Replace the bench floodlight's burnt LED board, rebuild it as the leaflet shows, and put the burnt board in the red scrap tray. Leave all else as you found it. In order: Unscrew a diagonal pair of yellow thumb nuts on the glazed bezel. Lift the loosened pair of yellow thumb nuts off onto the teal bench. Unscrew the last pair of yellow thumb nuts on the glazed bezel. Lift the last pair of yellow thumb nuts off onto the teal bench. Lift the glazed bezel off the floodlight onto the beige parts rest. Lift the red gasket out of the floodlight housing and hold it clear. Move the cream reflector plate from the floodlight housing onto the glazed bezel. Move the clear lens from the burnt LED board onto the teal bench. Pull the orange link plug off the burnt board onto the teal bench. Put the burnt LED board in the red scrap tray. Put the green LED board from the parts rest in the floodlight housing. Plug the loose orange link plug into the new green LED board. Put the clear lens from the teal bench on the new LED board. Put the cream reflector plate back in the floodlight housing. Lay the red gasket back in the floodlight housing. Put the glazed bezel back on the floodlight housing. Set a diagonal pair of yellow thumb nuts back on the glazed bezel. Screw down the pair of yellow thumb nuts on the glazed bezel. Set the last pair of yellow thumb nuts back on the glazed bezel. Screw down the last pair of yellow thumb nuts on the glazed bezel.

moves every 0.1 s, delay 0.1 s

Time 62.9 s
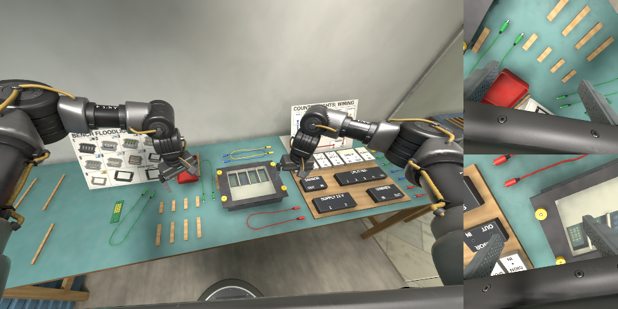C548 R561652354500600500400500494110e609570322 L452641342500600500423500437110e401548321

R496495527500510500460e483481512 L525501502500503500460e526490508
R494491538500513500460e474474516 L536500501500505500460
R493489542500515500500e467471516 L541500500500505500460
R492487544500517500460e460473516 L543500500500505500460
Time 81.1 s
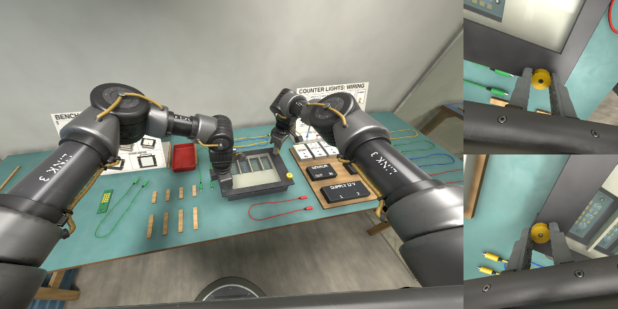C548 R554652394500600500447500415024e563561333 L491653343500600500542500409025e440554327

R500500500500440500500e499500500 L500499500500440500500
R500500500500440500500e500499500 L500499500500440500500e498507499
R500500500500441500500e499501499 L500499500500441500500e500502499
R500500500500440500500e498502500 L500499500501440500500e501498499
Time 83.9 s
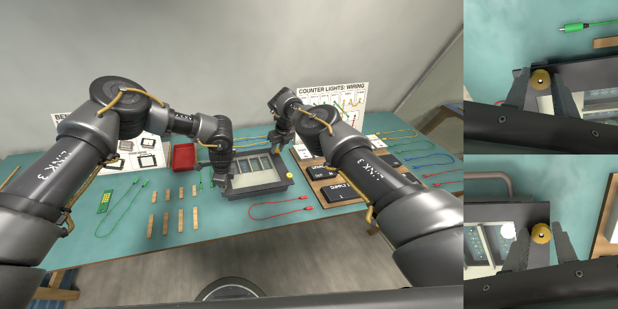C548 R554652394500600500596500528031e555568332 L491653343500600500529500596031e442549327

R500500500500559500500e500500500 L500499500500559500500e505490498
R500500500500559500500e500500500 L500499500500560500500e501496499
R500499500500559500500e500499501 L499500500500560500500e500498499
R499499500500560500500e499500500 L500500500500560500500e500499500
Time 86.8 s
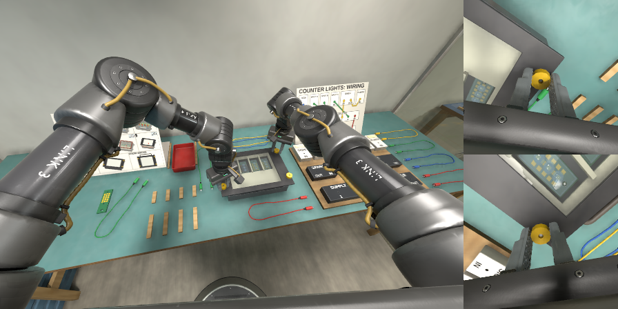C548 R554652394500600500405500532025e555568332 L491652343500600500421500439023e447542325

R500499501501441500500 L500500500500441499500
R500499500500440500500e508489501 L500500500500440500500
R500499500500439500500e502497500 L500500500500440500500
R500499500500440500500e500500500 L500500500500440500500
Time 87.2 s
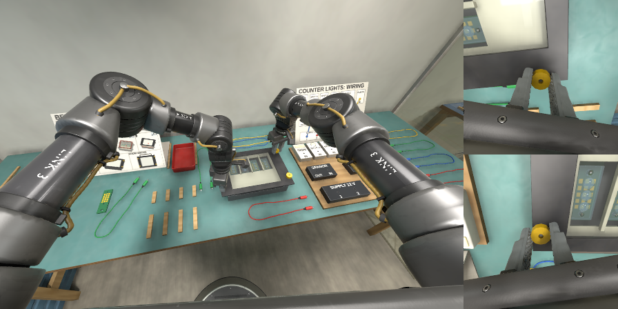C548 R554652394500600500415500447025e562561334 L490652343500600500497500400023e442549326

R499499500500440500500e499500500 L500500500500440500500
R499499500500441500500e500498500 L500500500500440500500
R499499500500440500500e500498500 L500500500500440500500
R499499500500441500500e499500500 L500500500500441500500e496510500
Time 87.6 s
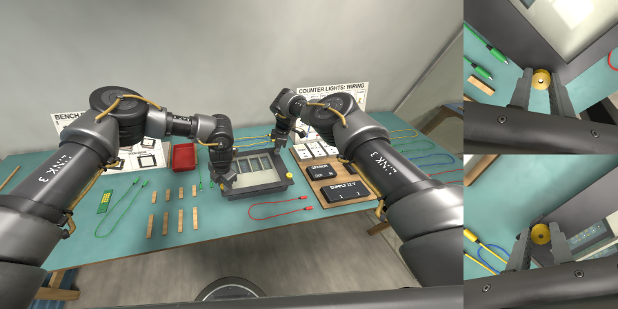C548 R554652394500600500489500401025e562561334 L490652343500600500577500436023e439555327

R499499500500441500500e499500500 L500500500500441500500e499505499
R499499499500440500500e500500500 L500500500500440500500e500500500
R499499499500439500500e500499500 L500500500500440500500e499498501
R499499499500440500500e500500500 L500500500500440500500e500498501
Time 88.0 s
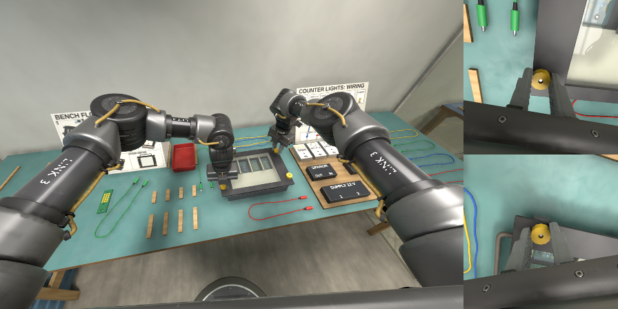C548 R554652394500600500578500437025e562561333 L490652343500600500595500530023e438558327

R499499499500440500500e500500500 L500500500501440500500e501498500
R500499499500440500500e501500500 L500500500501440500500e499501501
R500499499500441500500e502498500 L500500500500441500500e500499501
R500499499500440500500e501499500 L500500500500440500500e499500501
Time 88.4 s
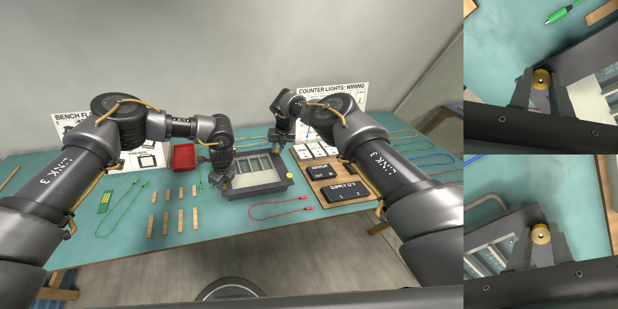C548 R554652394500600500599500511025e562561333 L491652343500600500546500589023e438558327

R500499499500441500500e500500500 L500500500500440500500e499500501
R500499499500440500500e500500500 L500500500500440500500e499500501
R500499499500440500500e501498500 L500499500500440500500e499500501
R500499499500440500500e501498500 L500499500500440500500e500499501
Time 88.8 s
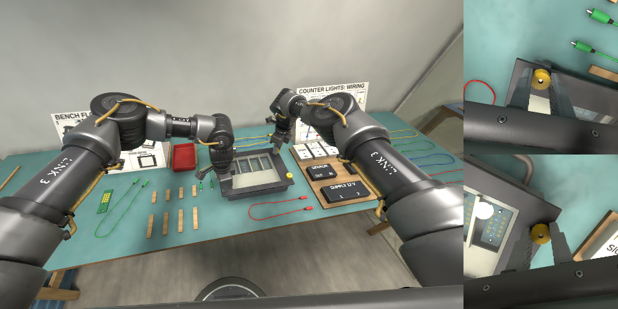C548 R554652394500600500554500584025e562561333 L491652343500600500460500591023e438558327

R500499500500444500515 L500499500500444500514e499501500
R501499500500465500506 L500500500500465500508
R501499500500487500500 L500500500500487500500
hold
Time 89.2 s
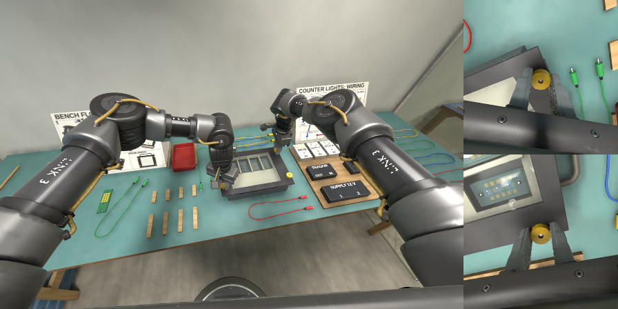C548 R554652394500600500482500598033e563559334 L491652343500600500408500539030e438558327

R499501500500505500500 L500500500500504500500
R499500500500526500500 L500500500500525500500
R500500500500547500500 L500499499500548500500e505486500
R500500499500558500500 L500499499500559500500
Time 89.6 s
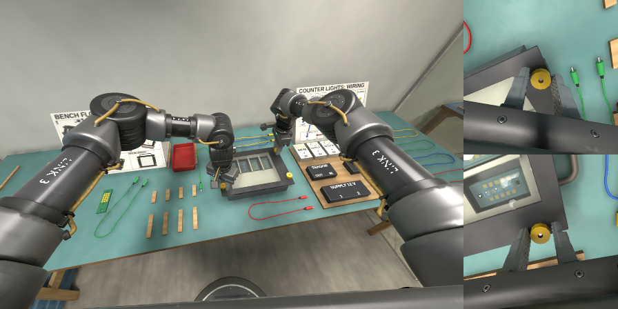C548 R554652394500600500496500600031e563560334 L491652343500600500414500551031e438557327

R500500499500559499500 L500499500500559500500
R501500499500560499500 L500500500500560500500e508485499
R499500500500559500500e487511498 L500500500500560500500
R500500500500560500500e494505499 L500500500500560500500
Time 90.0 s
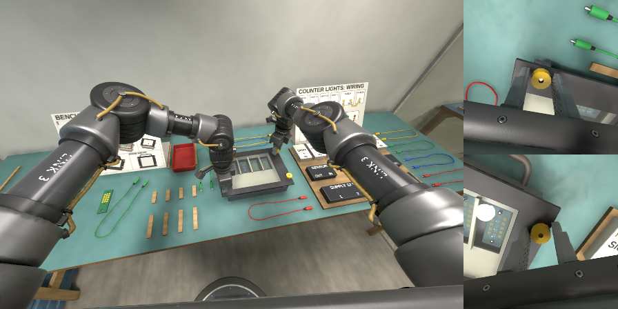C548 R554652394500600500582500557031e555568332 L491652343500600500497500600031e442549326

R501499500500559500500e499500501 L501499500500559500500
R500499500500559500500e499500500 L500499500500559500500
R500500500500560500500e500500500 L500500499500560500500e504492499
R500500500500560500500e499500500 L500500499500560500500e498500499
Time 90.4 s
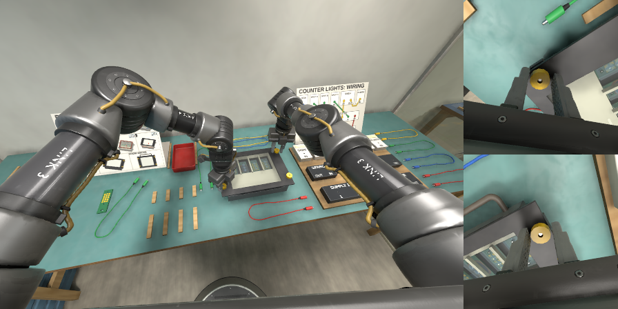C548 R554652394500600500596500473031e555568332 L491652343499600500576500565031e445544326

R500500500500560500500e501499501 L499500500500560500500e497502500
R499500499500560500500e500500500 L499500501500560500500e499500500
R500499500500559500500e500499500 L500500500500559500500e499499499
R500500500500560500500e499500500 L501499500500560500500e498501499
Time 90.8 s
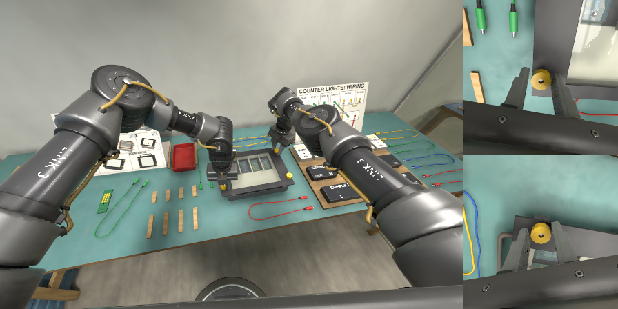C548 R554652394500600500549500413031e555568332 L491652343500600500600500493031e445544326

R500500500500560500500e501500500 L500500499500560500500
R500500500500560500500e500500500 L500500500500560500500e500498500
R500499500500559500500e501499500 L500500500500559500500e498502500
R500500499500559500500e500500500 L500500500500559500500e499500500
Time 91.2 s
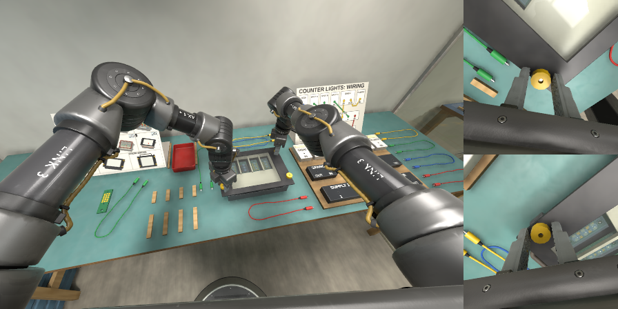C548 R554652394500600500452500412031e555568332 L491652343500600500547500412031e445544326

R500500499500559500500e501500500 L499500500500559500500e500499500
R500500500500560501500e500500500 L500499500500560500500e499501499
R500500500500560500500e500500500 L500500500500559500500e500500501
R500499500500560500500e498501500 L500500500500560500500e501499501
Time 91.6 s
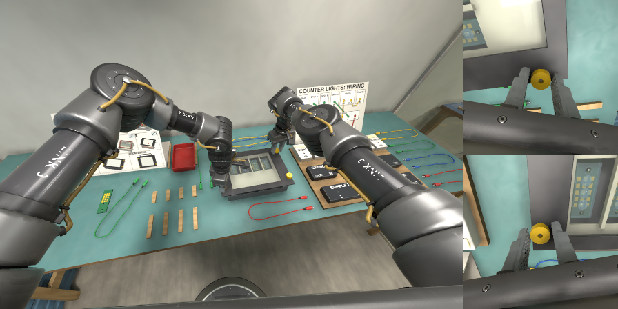C548 R554652394500600500401500483031e555568332 L491652343500600500460500408031e445544326

R500499500500555500488e499500500 L500500499500555500488
R500500500500534500500 L500499500500535500500
R500500500500512500500
hold
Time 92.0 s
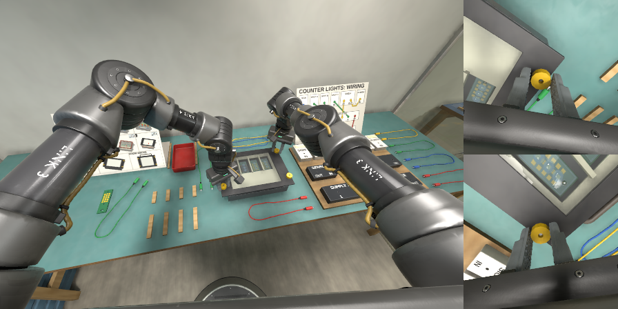C548 R554652394500600500411500545024e554569332 L491652343500600500413500451024e446542326

R500500500500496500500 L500500500499496500500
R500500500500475501500 L500500500499475500494
R500500500500452501500 L500500500500452500500
R500500500500442500500 L500500500500442500500
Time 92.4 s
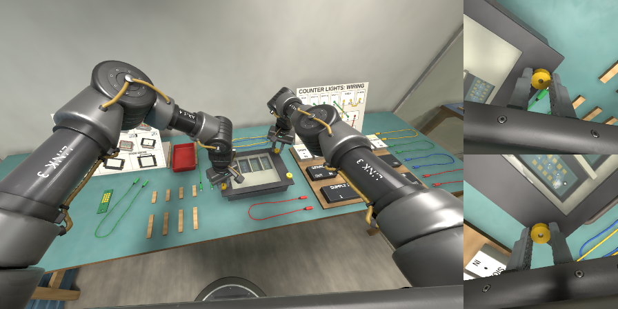C548 R554652394500600500405500532024e556567333 L491652343500600500421500438024e446543326

R500499500500440500500 L500500500500440500500
R500499499500441500500e509490501 L500499500500441500500
R500499499500441500500e504495501 L500499500500441500500
R500499499500441500500e502497500 L500499500500440500500
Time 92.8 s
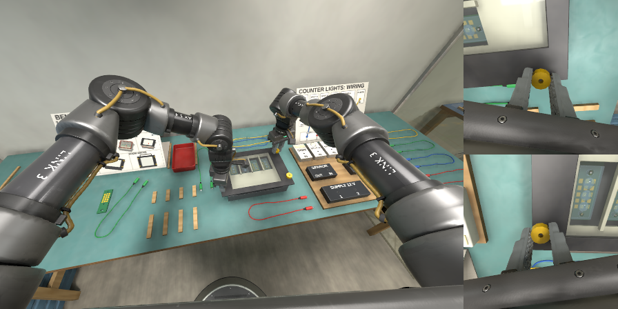C548 R554652394500600500416500446023e562561333 L490652343500600500498500400024e441550327

R500499500500440500500e499499499 L500499500500440500500
R500499500500440500500e498500500 L500499500500440500500
R500499500500441500500e499500500 L500499500500440500500e497511499
R500499500500440500500e499500500 L500499500500440500500e500504499
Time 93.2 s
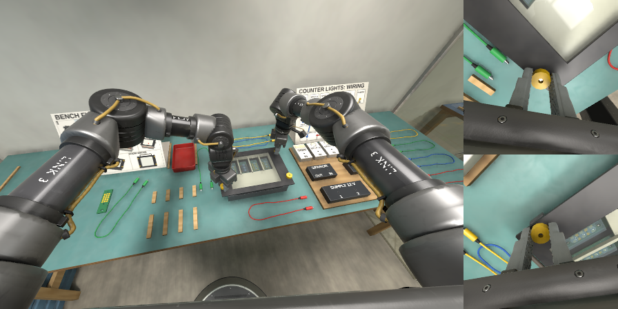C548 R554652394500600500500500400023e562561334 L491652343500600500584500445024e438558327

R500499500500441500500e500499499 L500499500500441500500e501499499
R500499500500441500500e500499500 L500499500500441500500e502498499
R500499500500440500500e500500500 L500499500500440500500e502497499
R500498500500440500500e500500500 L500499500500440500500e502498499
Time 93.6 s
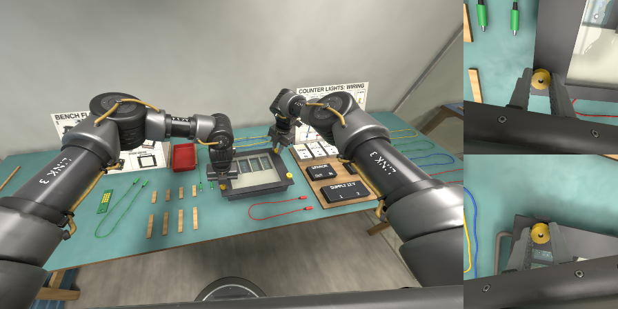C548 R554652394500600500570500429023e562561334 L491652343500600500598500520024e438557327

R500498500500441500500e501498500 L500498500500441500500e501500499
R500498500500440500500e501498500 L500498500500440500500e502499499
R500498500500440500500e501498500 L500498500500440500500e502500499
R500498500500440500500e500500500 L500498500500440500500e502498499
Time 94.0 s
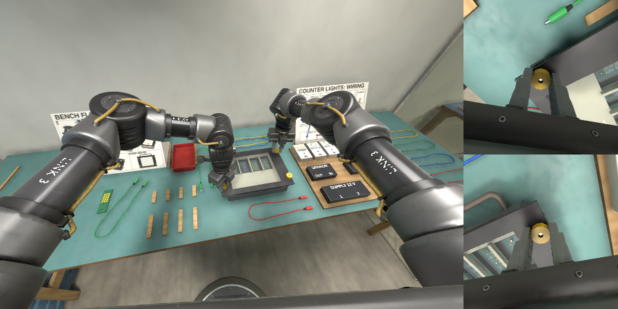C548 R554652394500600500598500522023e562560334 L491652343500600500535500594024e438557327

R500498500500440500500e500500500 L500498500500441500500e501499499
R500498500500440500500e500500499 L500498500500440500500e501499499
R500498499500440500500e501499500 L500499500500440500500e500499500
R500500499500441500500e502500500 L500500499500441500500e499501500
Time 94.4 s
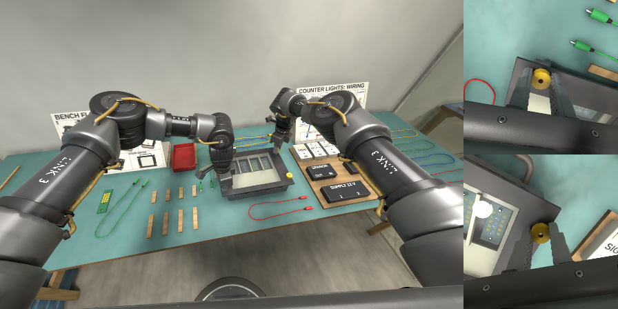C548 R554651394500600500543500590023e563560334 L491651343500600500449500586024e438557327

R500501500500445500500 L500500499500445500500
R500500500500465500500 L500500500500465500500
R500499499499487500500 L499500500500487500500
hold
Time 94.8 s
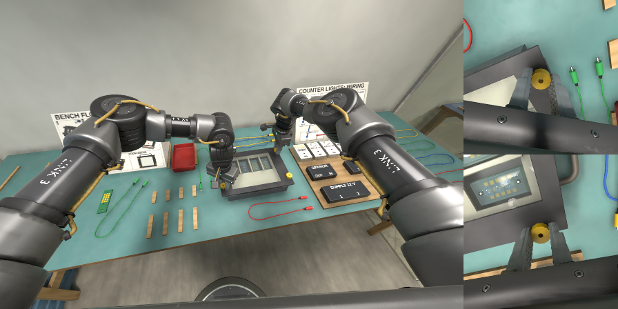C548 R554651394500600500481500598023e563558334 L491651343500600500408500538024e438559327

hold
R499492500 L500492499
R500484500500502500500 L499484500500502500500e499482501
R503485499501513500500 L491485502500510500500
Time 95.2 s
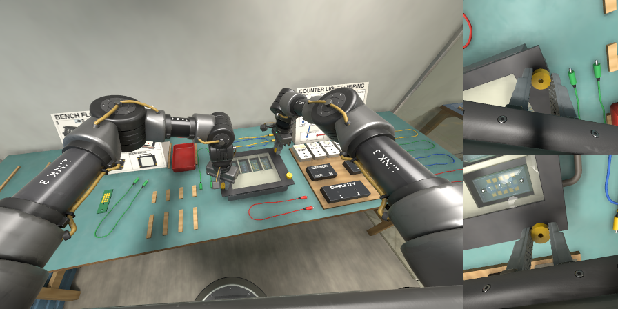C548 R554649394500600500481500598023e564556334 L490649343500600500408500538024e437556327

R505490498501526500500e507500500 L481491504499520500500e486479499
R507496498500538500500e504507500 L469496508499531500500e477480500
R508499499499546501500e502509500 L460498512500540500500e470485499
R509500499500550500500e502510499 L456500513500544500500e466491496
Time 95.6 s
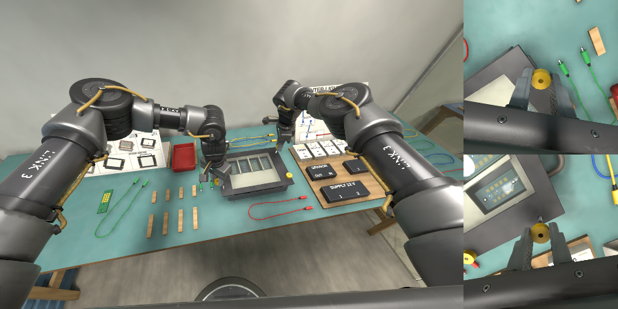C548 R556646394500600500524500597023e566557334 L480646346499600500427500568024e428548327

R510500498500551500500e503510500 L456500512500545500500e468490495
R510500497500551500500e505507500 L456499512500545500500
R510500497500551500500e509501501 L456499512500545500500
R510500498500552500500e510499500 L456499512500546500500
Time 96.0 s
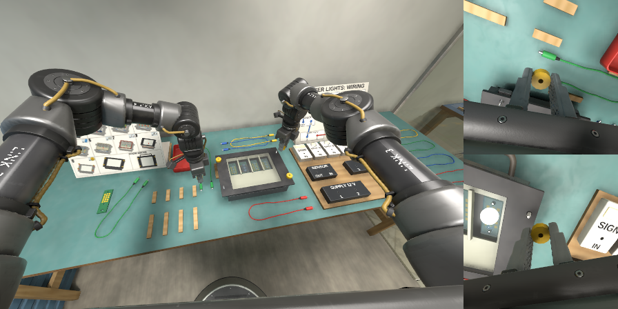C548 R561646393500600500585500553023e569560334 L461646351500600500485500599024e415543324

R510500498500551500500e511498501 L456500512500545500500
R510501498500551500500e510500499 L456500512500545500500e473499491
R510501498500552500500e509500500 L455500513501546500500e471504490
R509502498500552500500e507501499 L455500512501546500500e473506490
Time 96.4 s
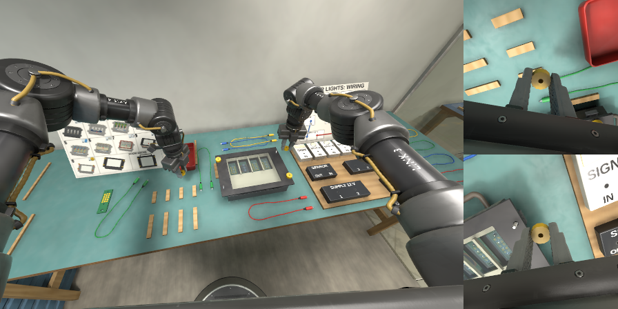C548 R565646392500600500598500478023e573560333 L442646356500600500551500586024e403542321

R509503498500551500500e507502499 L457501512501545500500e475508490
R510507498500552500500e505506499 L458509511500544501500e478515492
R510512498500549500500e503510499 L463518510500539501500e484521493
R508524499500541500500e494519499 L475529507500526500500e491528497
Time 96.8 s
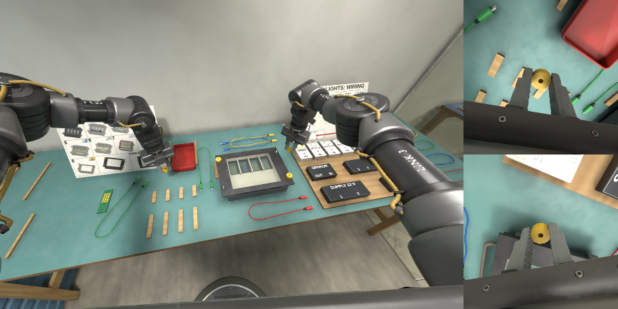C548 R569648392500600500555500416023e576562333 L424648361500600500593500537024e394548318

R506535499500530500500 L489537503501512500500
R503534500500516500500 L497534501
R501527500 L500524500
R499514500 L500512500500500500500
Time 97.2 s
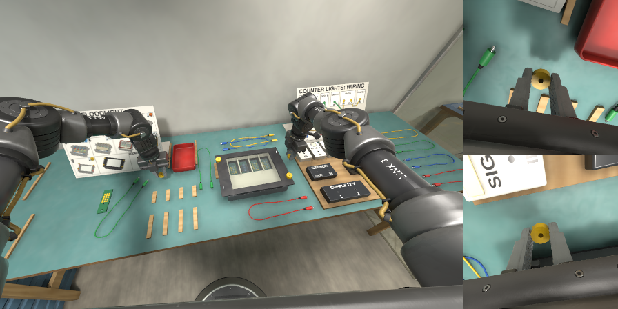C548 R571662391500600499520499402023e567574331 L419662362500600500598500520024e395558317

R500504500
hold
hold
R500500500500501500500
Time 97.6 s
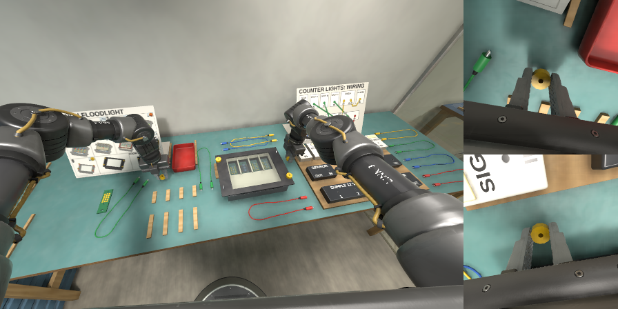C548 R571664391500600500521500402023e566575331 L419664363500600500598500520024e395559318

hold
R499503500500500500500 L500503499
R499509499 L500509499
R500512499 L501513499
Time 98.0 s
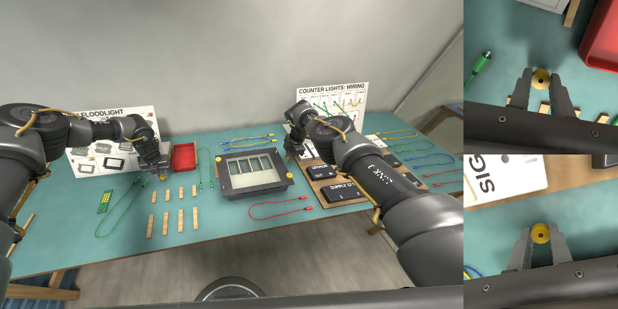C548 R571665391500600500520500402023e566576331 L419665363500600500598500520024e395560318

R500511500 L500511499
R500507501 L500507500
hold
R500501500500500500517 L500501500500501500516
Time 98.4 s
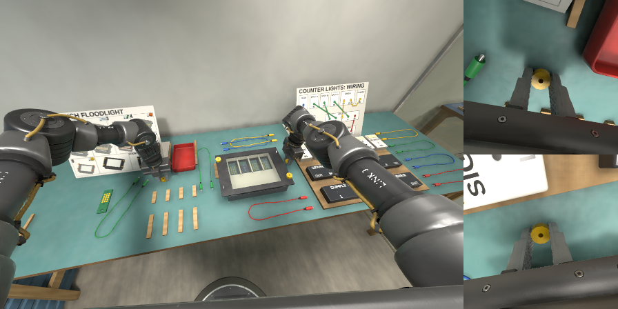C548 R571669391500600500520500402023e565579330 L419669362500600500598500520024e396562318

hold
L500501500500500500500
R500500500
hold
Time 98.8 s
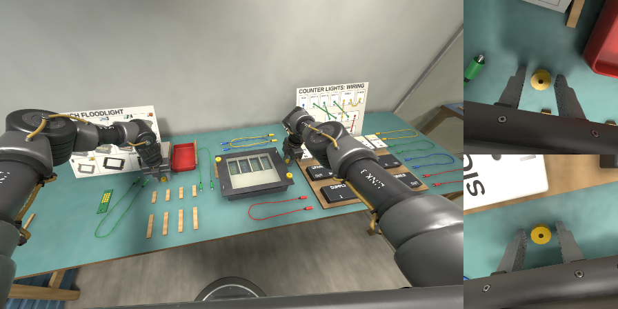C548 R571669391500600500520500402040e565579330 L419669362500600500598500519040e396563318

hold
hold
hold
R500494501 L500494500
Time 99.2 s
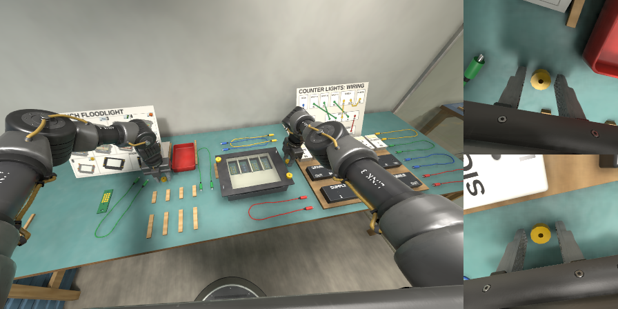C548 R571669391500600500520500402040e565579330 L419669362500600500598500519040e396563318

R500488500 L500487500
R500481499e512482504 L500478499
R500475499e520475504 L501469499
R500467499 L503459500500502500500
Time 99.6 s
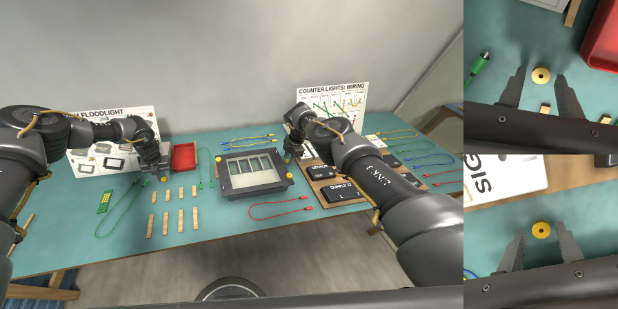C548 R571663391500600500520500402040e570572332 L419662362500600500598500519040e394556317

R500462497500502500500 L506454501500506500500
R498461491500512500500 L518460504499519500500
R496463485500523500500e540469494 L532468508499533500500
R495474480500533501500e538472493 L543482511500543500500
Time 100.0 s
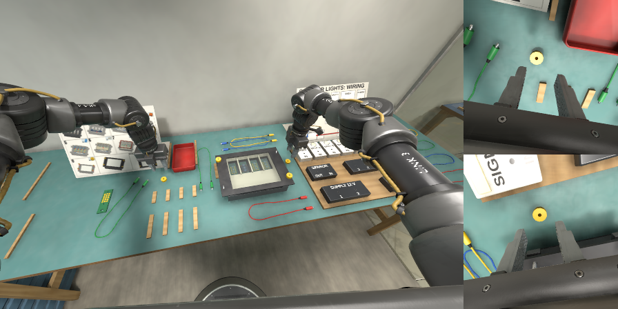C548 R571649390501600500513500401040e581561332 L423646363500600501600500506040e394546318

R494486475499539501500e531478492 L547493513500547500500e539495514
R493495473499541501500e525482493 L547499513500548500500
R491499473499542500500e520489493 L547501513500550500500e545503512
R491501473499542500500e517494494 L546501512500549500500e545503509
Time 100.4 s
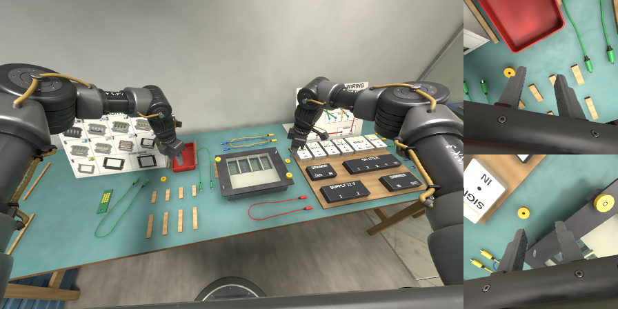C548 R568642380500600501460501408040e595551329 L442642368500600500581500442040e410542323

R492501473499541501500e516498493 L547501511500549500500e547506507
R494500473499540501500e515496494 L547498513501549500500e548508504
R494501473499541501500e513498494 L548499512500549500500e549510503
R493501475500539500500e510496495 L546500512500548500500e553512500
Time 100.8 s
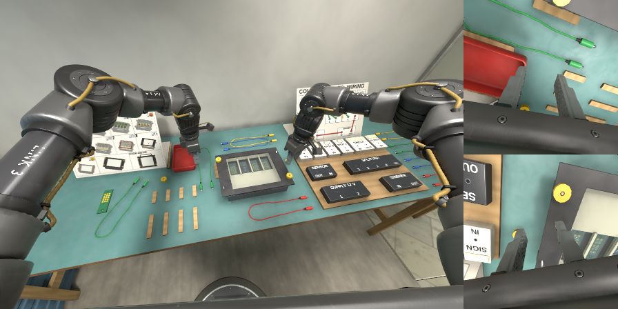C548 R565642368500600500414500448040e602549326 L462642374500600500521500402040e432545326

R493500478500535500500e509497496 L541501511500544500500
R494500482499528500500e507501497 L534500509501536500500
R496500487499520501500e506503497 L525500506501527500500
R498499493499511500500 L513499504500514499500
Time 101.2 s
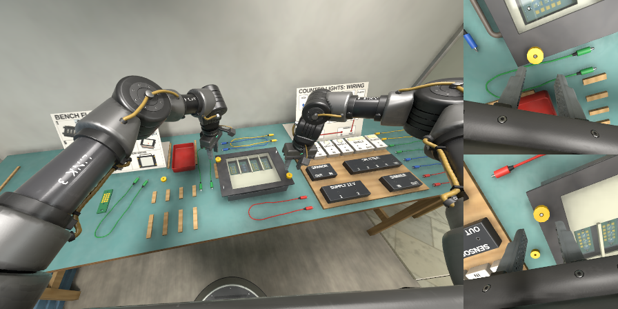C548 R562641358500600500400500501040e606548324 L481641379500600500453500412040e456549324

hold
R498500500500500500500 L499500500500500500500
hold
hold
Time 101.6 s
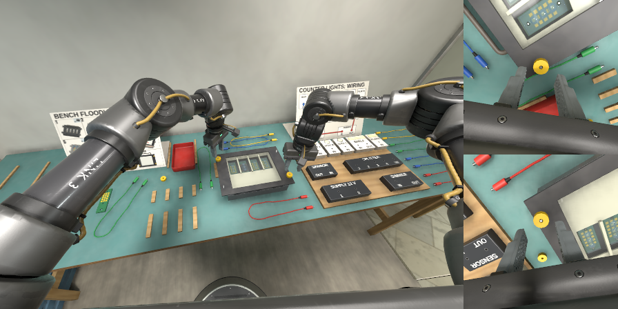C548 R561640357500600500400500507040e607547324 L484640380500600499446499416040e458549324

R501511500 L500511500
R501521500 L499521500
R500523500 L499523500
R500519501 L499519501
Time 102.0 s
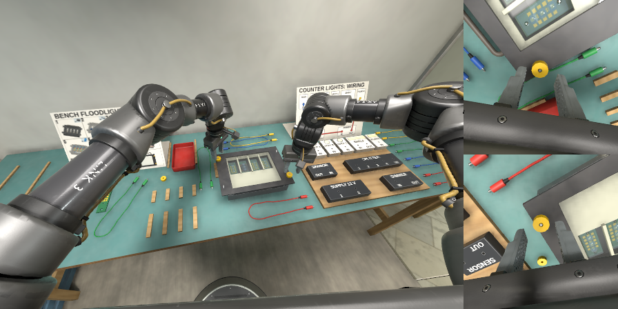C548 R562645357500600500400500507040e606551325 L483645380500600499446499416040e458553324

R500514500 L500514500
R500509499 L500509499
R500504499 L500504499
hold
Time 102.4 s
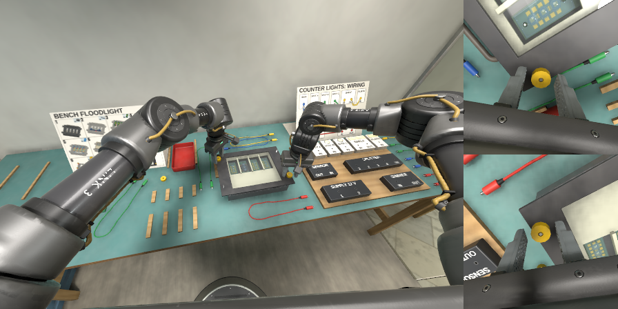C548 R562651357500600500400500507040e605555325 L483651380500600499447499415040e460558323

hold
R500500500500500500479 L500500500500500500479
hold
hold
hold
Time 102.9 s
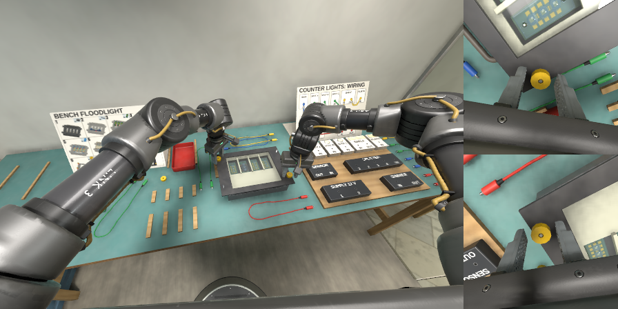C548 R562652357500600500400500507028e605555325 L483652380500600499447500415029e460558323

hold
hold
R500499500500500500494 L500500500500500500493
L500500500500500500504
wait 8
R500498500500475500500 L500500500500475500500
R500498500500450500500e497489502 L500500500500450500500
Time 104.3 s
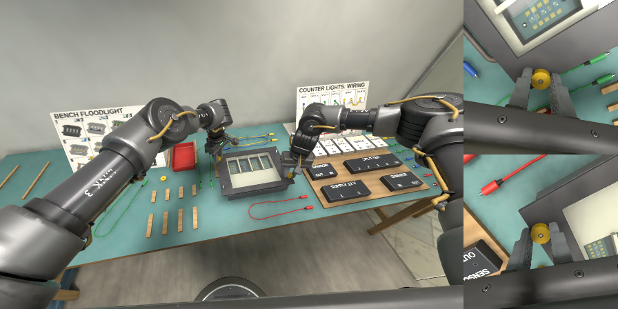C548 R562652357500600500400500507024e605555325 L483652380500600499447500415025e460558323

R500498500500441500500 L500500500500442500500
R500498500500441500500e495487502 L500500500500441500500
R500498500500441500500 L500500500500440500500e506508497
R500498500500440500500 L500500500500440500500e501500499
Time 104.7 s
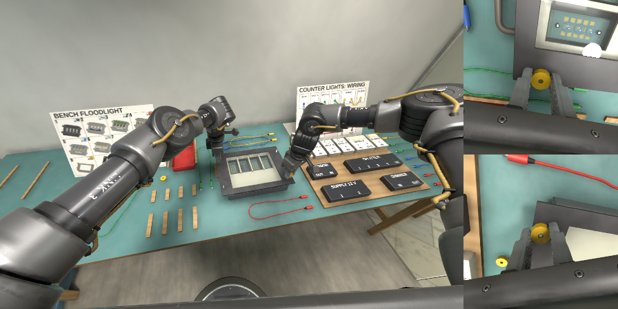C548 R562651357500600500426500433024e604550325 L483651380500600500523500403025e463564322

R500498500500441500500 L500500499500441500500e500499500
R500498500500440500500e498495501 L500500499500440500500e500501500
R500498500501440500500 L500500499500440500500e499500501
R500498500501440500500e500500500 L500500499500440500500e500500501
